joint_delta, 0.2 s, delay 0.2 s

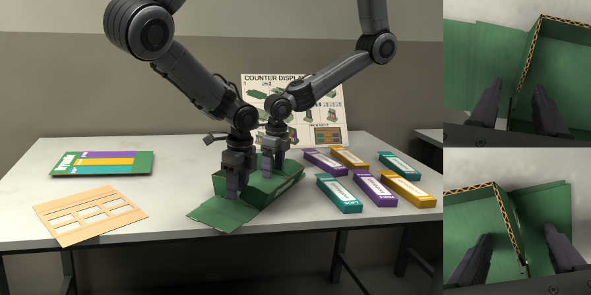R joints -15 20 -55 91 4 -67 -130, 142 -76 18, 0 -2 -100, 8 -100 1, 70. L joints 18 41 -97 102 -24 -57 -58, 109 155 40, 0 0 -100, 10 -100 0, 42. Torso joints 678. Base. Camera -410 855 481, 60 -72 -34, -76 -65 3

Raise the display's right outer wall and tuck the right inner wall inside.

R492496518491482520498500 L499498499502501496501464 B500500500
